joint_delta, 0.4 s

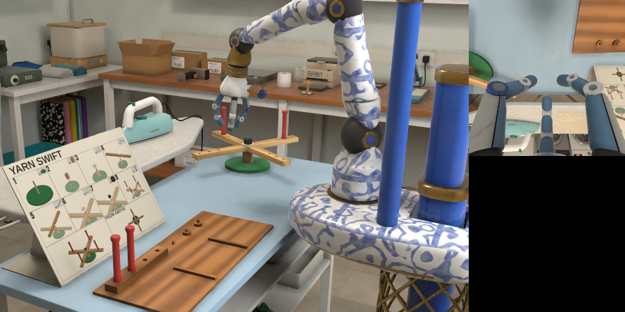R joints -43 7 -49 111 7 56 -69, 466 -15 1038, 14 0 -99, 49 87 7, 38, tips 0 -27 147, 24 13 147, -23 14 146. Torso joints 503. Base. Camera -320 1474 1465, 44 -85 -30, -89 -46 2

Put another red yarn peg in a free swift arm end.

R424519593482499506555501t500500499i500500500m500500500 B500500500
